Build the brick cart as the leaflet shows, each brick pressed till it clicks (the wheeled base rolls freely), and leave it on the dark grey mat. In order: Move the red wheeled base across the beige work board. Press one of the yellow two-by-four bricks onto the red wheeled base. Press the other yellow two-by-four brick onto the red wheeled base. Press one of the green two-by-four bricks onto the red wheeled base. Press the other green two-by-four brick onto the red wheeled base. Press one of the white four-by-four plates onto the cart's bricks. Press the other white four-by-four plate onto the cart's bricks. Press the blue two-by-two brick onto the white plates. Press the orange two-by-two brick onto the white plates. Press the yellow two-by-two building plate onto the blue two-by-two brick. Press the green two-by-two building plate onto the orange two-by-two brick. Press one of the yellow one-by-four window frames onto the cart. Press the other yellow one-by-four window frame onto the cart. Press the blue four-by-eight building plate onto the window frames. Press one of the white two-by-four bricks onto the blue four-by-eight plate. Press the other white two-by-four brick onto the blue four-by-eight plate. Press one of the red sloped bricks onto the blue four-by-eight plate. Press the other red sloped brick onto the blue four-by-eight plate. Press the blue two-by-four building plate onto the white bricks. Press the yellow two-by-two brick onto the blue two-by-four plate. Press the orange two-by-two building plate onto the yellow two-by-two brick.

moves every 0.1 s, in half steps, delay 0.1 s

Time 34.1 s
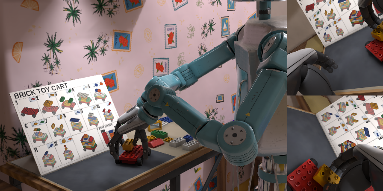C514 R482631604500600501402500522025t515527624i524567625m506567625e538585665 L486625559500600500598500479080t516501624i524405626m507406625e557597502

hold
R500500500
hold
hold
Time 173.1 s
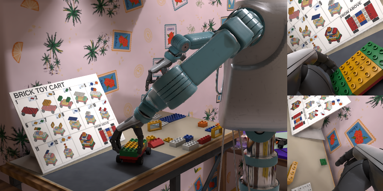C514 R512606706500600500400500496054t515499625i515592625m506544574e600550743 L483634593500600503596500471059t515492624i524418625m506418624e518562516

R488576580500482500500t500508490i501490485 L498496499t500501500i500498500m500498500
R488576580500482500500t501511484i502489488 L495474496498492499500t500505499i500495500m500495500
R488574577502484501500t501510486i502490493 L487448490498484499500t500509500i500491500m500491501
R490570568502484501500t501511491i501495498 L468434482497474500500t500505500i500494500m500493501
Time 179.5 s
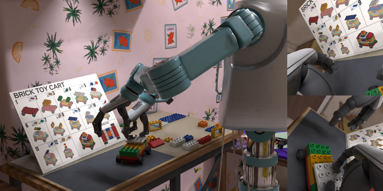C514 R489630613500600499412500453015t519526607i521567609m506545563e553573683 L470615586500600500600500498074t515498625i524409625m506409625e515555516

R500502503500506500500
R502504504503512500500
R502506504
hold
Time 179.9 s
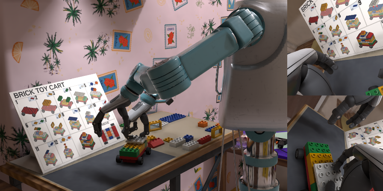C514 R489631613501600500409501458015t519526607i521567609m506545563e553574683 L470615586500600500600500498074t515498625i524409625m506409625e515555516

R499504502
R497506500
R498506499
R500506500t504519491
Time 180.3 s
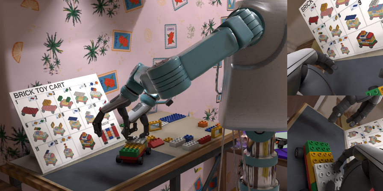C514 R489632613500600500409501458015t519526607i521567609m506545563e554574682 L470615586500600500600500498074t515498625i524409625m506409625e515555516

hold
hold
hold
R502500501
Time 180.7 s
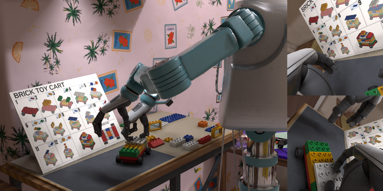C514 R488632613500600500409500458015t520525607i521567609m506545563e554574682 L470615586500600500600500498074t515498625i524409625m506409625e515555516

R502496501
R500494500500498500500
R498496499500496500500
hold
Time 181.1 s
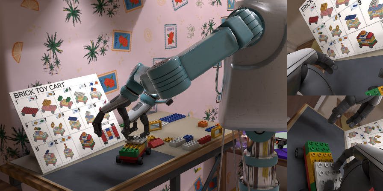C514 R489631613500600500410500457015t521525607i521567609m506545563e554574682 L470615586500600500600500498074t515498625i524409625m506409625e515555516

R500502497
R501504498
R501506498
R500506500
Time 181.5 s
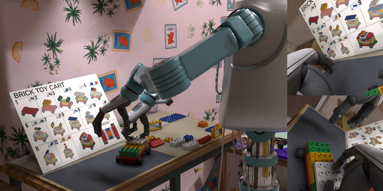C514 R489632613500600500410501456015t521525607i521567609m506545563e553574682 L470615586500600500600500498074t515498625i524409625m506409625e515555516

hold
hold
hold
R500500503
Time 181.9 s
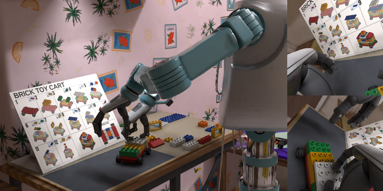C514 R489632613500600500410500456015t521525607i521567609m506545563e554574682 L470615586500600500600500498074t515498625i524409625m506409625e515555516

R500496503500498500500
R499496502500492500500
R499496502500486500500e491486508
hold
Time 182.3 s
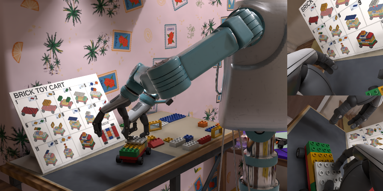C514 R489631613500600500412501453015t522525607i521567609m506545563e553574683 L470615586500600500600500498074t515498625i524409625m506409625e515555516

R499500502500496500500
R500504500
R500506500
R501506498
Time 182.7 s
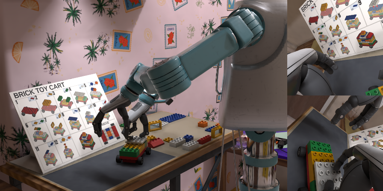C514 R488632614500600500414501450015t522525607i521567609m506545563e553572683 L470615586500600500600500498074t515498625i524409625m506409625e515555516

R500504500
R500504500
hold
hold
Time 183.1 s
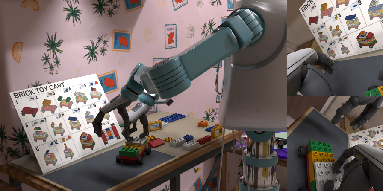C514 R488632613500600500414500450015t522525607i521567609m506545563e553572683 L470615586500600500600500498074t515498625i524409625m506409625e515555516

hold
hold
R500514500501500498500
R499522502
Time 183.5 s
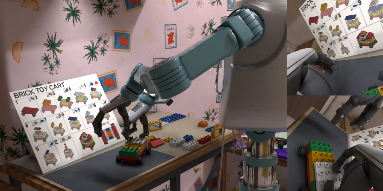C514 R488632613500600500414500450015t522525607i521567608m506545563e553572683 L470615586500600500600500498074t515498625i524409625m506409625e515555516

R502530504502500497500
R502536507t498519492
R502542507504502495500
R503546510505502494500
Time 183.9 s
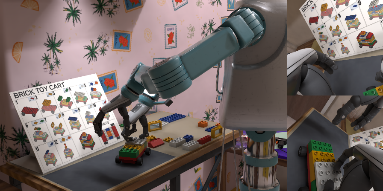C514 R488633612500600499414500449016t522525606i521567608m506545563e552572682 L471615586500600500600500498074t515498625i524409625m506409625e515555516

R503548512
R503546515506502492500
R504542514505502497500
R504540514503500500500
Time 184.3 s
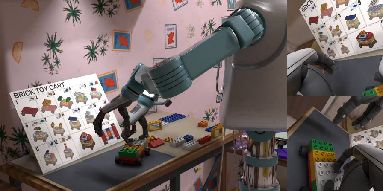C514 R488633612502600500414502450016t521525606i521567607m506545563e552572680 L471615586500600500600500498074t515498625i524409625m506409625e515555516

R504528514503500500500
R504516514
R503508510503502500500
R502502507
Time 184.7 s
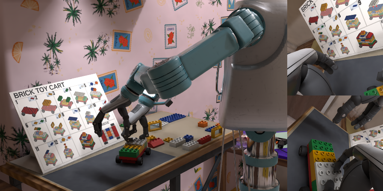C514 R488633613501600500414501450015t521525606i521567608m506545563e553573682 L470615586500600500600500498074t515498625i524409625m506409625e515555516

R502500504
hold
hold
hold
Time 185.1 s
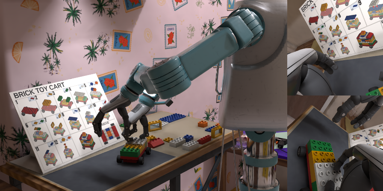C514 R489633613501600500413501450015t520525607i521567608m506545563e553573683 L470615586500600500600500498074t515498625i524409625m506409625e515555516

hold
hold
Rt500512496i500488495
Rt500502499i500498499
Rt500499500i500501500
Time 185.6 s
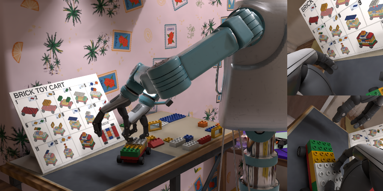C514 R489633613501600500413501450015t520525607i521567608m506545563e553573683 L470615586500600500600500498074t515498625i524409625m506409625e515555516

Rt500498500i500502500
Rt500497500i500503500
hold
hold
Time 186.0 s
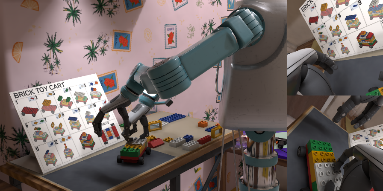C514 R489633613501600500413501450018t520524607i521568608m506545563e553573683 L470615586500600500600500498074t515498625i524409625m506409625e515555516

hold
Rt499499500i500502500
hold
hold
Rt500499500i500501501
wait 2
R499502502t500499501
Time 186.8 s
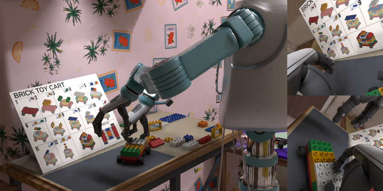C514 R489633613501600500413501450020t519522607i521570608m506545563e553573683 L470615586500600500600500498074t515498625i524409625m506409625e515555516

Rt500500501
R501492506
R503468515500502500500
R509456537499506502500t500501499i499500500m500499503
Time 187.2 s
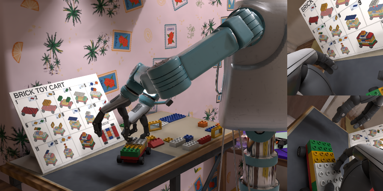C514 R489632614501600500413501450021t519522607i521571609m506545563e553573683 L470615586500600500600500498074t515498625i524409625m506409625e515555516

R519472573500510500500t499502499i498500499m500499506e516492576
R528494603500514500500t498502499i497499499e534498593
R530508618500514500500m500500506e549502597
R533512620500512500500m500500506e557500593
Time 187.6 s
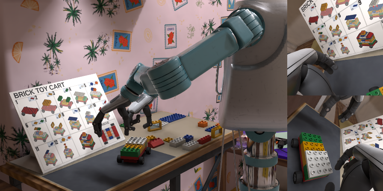C514 R492627628500600500410500456019t518523607i519570608m506544568e557572698 L470615586500600500600500498074t515498625i524409625m506409625e515555516

R533512620501510498500i499500500
R533512620501510498500m500500503
R530512620500512500500
R532512622500512500500m500500501
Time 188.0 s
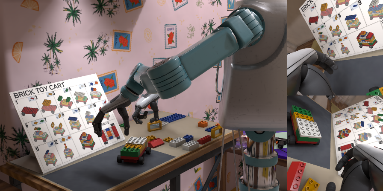C514 R499629653500600500407500464018t517524606i517570608m506544573e570571717 L470615586500600500600500498074t515498625i524409625m506409625e515555516

R533512620498512499500e566474565
R533512620498512499500e564468561
R530512620500510500500
R528512616501510498500
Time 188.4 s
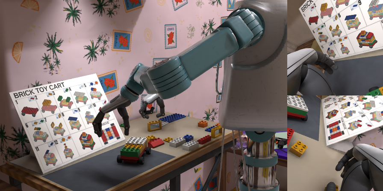C514 R506631679500600499404500472018t517524606i517570608m506544574e585566731 L470615586500600500600500498074t515498625i524409625m506409625e515555516

R528510606501512498500
R525516588500512500500
R516532561500508500500
R508538535500506500500
